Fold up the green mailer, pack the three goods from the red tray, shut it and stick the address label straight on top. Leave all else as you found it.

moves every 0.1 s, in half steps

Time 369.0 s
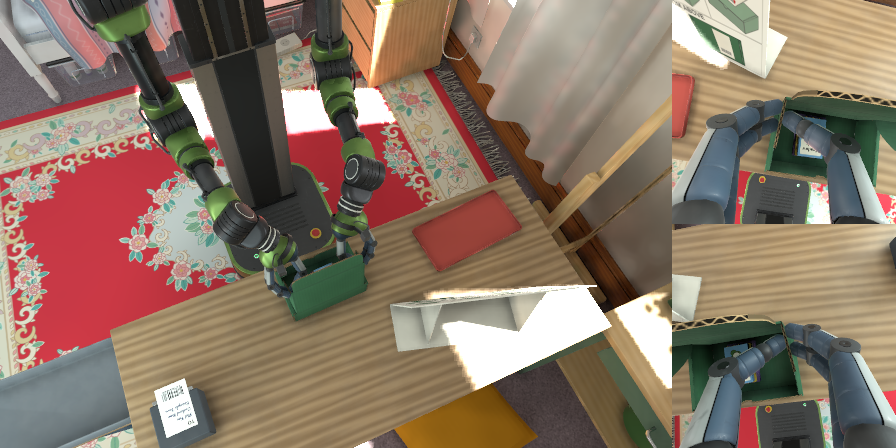C564 R472790342520583448406501466000t500494642i512509645m488512646e398752438 L515790362526583451412499452000t500506641i512491645m488488645e496752482

Ri500493497 Li500507498
Ri500492497m500492498 Lt500496499m500508498
Li500508497
hold
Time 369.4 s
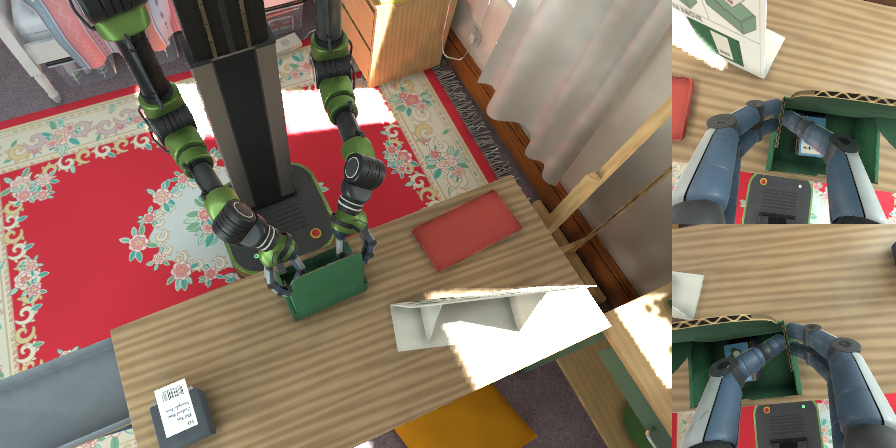C564 R472790343521583448407501464000t500495642i512509645m488511646e397752439 L515790362526583450411499454000t500506642i512490645m488489646e496752482

Li500509497
Rm500493497
hold
R501506506496496499500 L495504503496504499500
R494514523484492496500 L485514519486510490500t500495498
R490524543471488491500 L477524538473516483500
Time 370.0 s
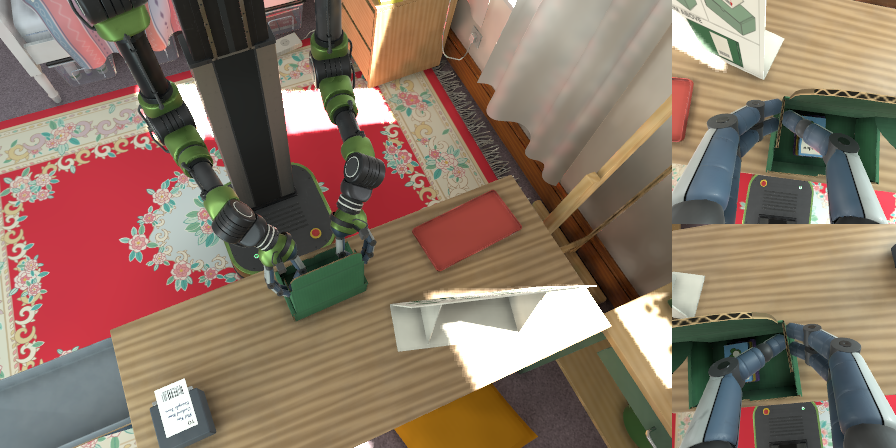C564 R472790343522581446407501463000t500494642i512509645m488511646e396752440 L515790363526581447411499455000t500506642i512490645m488489646e495752484

R485534556462488487500 L469534550466518480500
R482540559459488484500 L469542552462516479500t500496498i500510496
R484544552459492484500i500489496m500494498 L471546544462510479500
R485548544462496485500 L474548539463506481500i500512495m500506497
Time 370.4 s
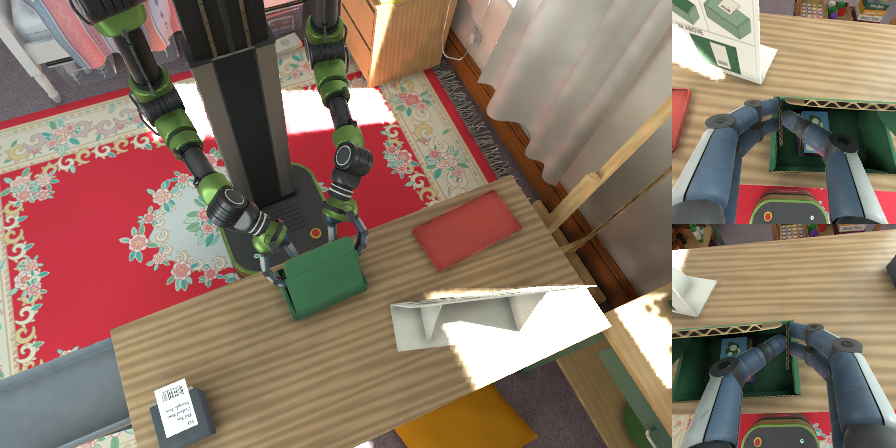C564 R469795352532565431409499458000t500495642i512512646m488511646e387752454 L510795371530565430407502462000t500505642i512488646m488490646e492752500

R489548536466498486500i500487495 L480548532467502484500i500513495
R491548531470498487500 L483548527470502487500
R494546525474498490500 L487546521474502488500i500514495m500505498
R495544521476498490500 L488544518476502488500
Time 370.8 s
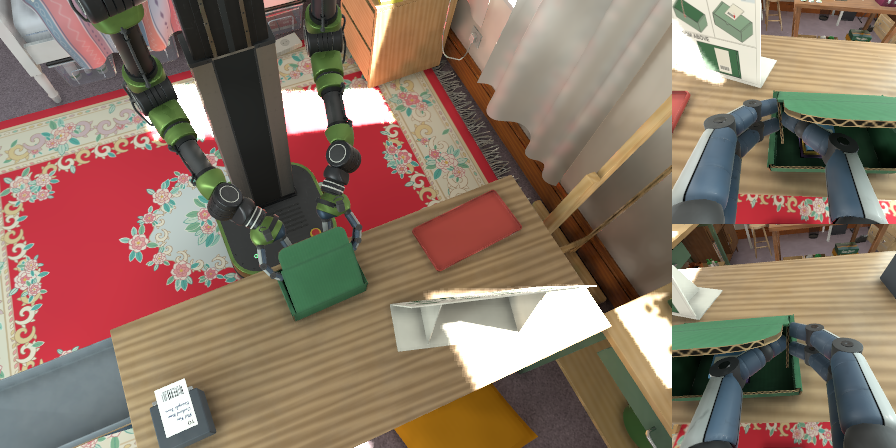C564 R467801357536548420409499458000t500495642i512512646m488511646e382751460 L508801376535548420408503462000t500505642i512487646m488490646e491751508

R498542518476498490500 L489542514476502488500
R499542514476498490500 L489542512476502488500
R499542512476498490500 L491542510476502488500
R500540510478498491500m500495498 L492540506478502489500i500515494
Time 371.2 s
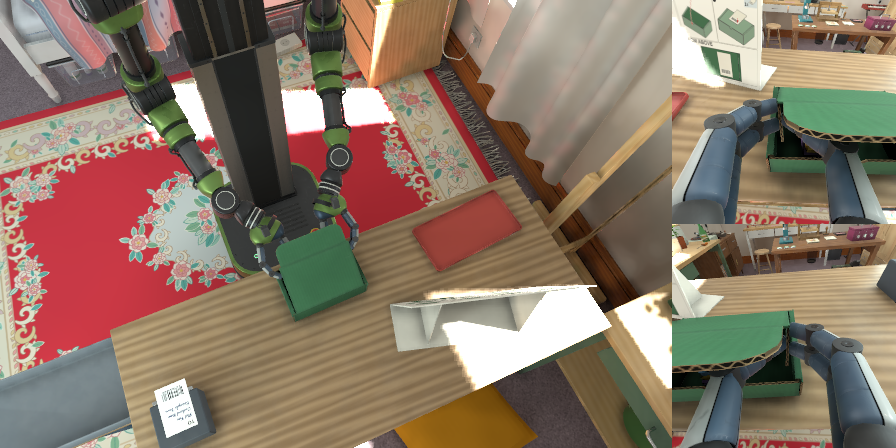C564 R465807359538535414409499459000t500495642i512512646m488510646e381751461 L507807378538535414408504461000t500505642i512487646m488490646e491751509

R500528508483498494500 L495528503485500492500
L496516501
R505508503
Li500513495
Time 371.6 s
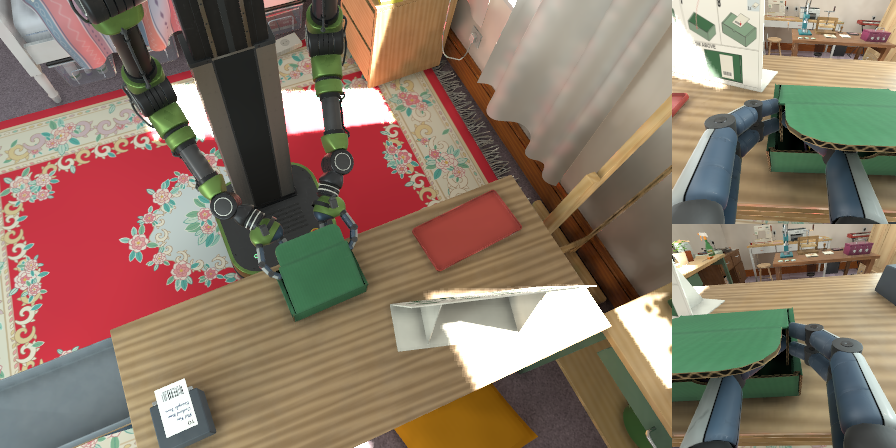C564 R465810360539528412409498459000t500495642i512511646m488511646e382751460 L507810379539528412408505460000t500505642i512488646m488490646e492751508

hold
Ri500487495
hold
Rt500503498i500488495
R504504501t500502499i500494498m500498499 Lt500490494i500519492m500510496
R503502503t500499500i500500501m500501500 Lt500486491i500522489m500513494
R501500506t500499500i500502500m500502500 Lt500485491i500523489m500514494
